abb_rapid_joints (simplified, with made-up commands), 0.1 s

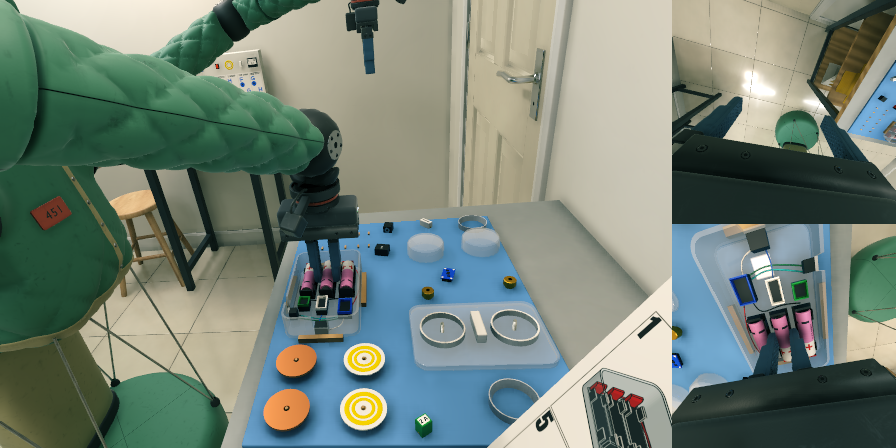R joints 129 41 -131 119 -69 66 156, 663 -172 33, 0 0 -100, -100 4 0, 17. L joints 127 52 -109 97 113 -98 43, 762 339 259, 0 0 -100, 0 -100 0, 110. Torso joints 451. Base. Camera 738 -693 402, -9 87 -48, 99 4 -11
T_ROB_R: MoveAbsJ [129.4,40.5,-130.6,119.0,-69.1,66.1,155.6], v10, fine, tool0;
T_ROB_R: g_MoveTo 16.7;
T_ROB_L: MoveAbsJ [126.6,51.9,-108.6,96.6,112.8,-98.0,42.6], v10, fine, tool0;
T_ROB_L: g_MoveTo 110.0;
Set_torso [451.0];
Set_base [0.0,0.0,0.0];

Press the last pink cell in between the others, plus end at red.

T_ROB_R: MoveAbsJ [128.9,40.5,-130.9,119.1,-69.6,65.7,155.7], v50, fine, tool0;
T_ROB_R: g_MoveTo 0.5;
T_ROB_L: MoveAbsJ [126.6,51.9,-108.6,96.5,112.8,-98.1,42.6], v20, fine, tool0;
